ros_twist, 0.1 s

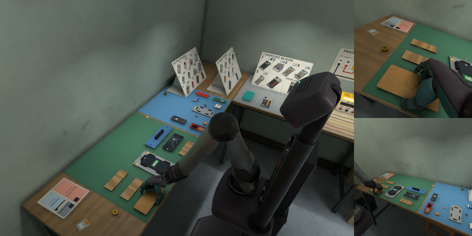R 430 232 18, 1 39 -92, 100 0 1, 49, tips 15 3 124, 15 90 125, 6 43 74, -10 40 66, -21 39 60. Base. Camera 46 741 1012, 36 -70 -62, -87 -49 5

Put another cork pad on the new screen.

twist: {linear: {x: 0.002, y: -0.006, z: 0.032}, angular: {x: -0.01, y: 0.01, z: -0.09}}
gripper: {position: 0.033}
thumb: {thumb_x: 0.000, thumb_y: 0.010, thumb_z: 0.000}
index: {index_x: 0.005, index_y: -0.010, index_z: 0.000}
middle: {middle_x: 0.000, middle_y: 0.000, middle_z: -0.010}
ring: {ring_x: 0.000, ring_y: 0.000, ring_z: -0.010}
little: {little_x: 0.000, little_y: 0.000, little_z: -0.010}
cmd_vel: {linear: {x: 0.000, y: 0.000}, angular: {z: 0.00}}
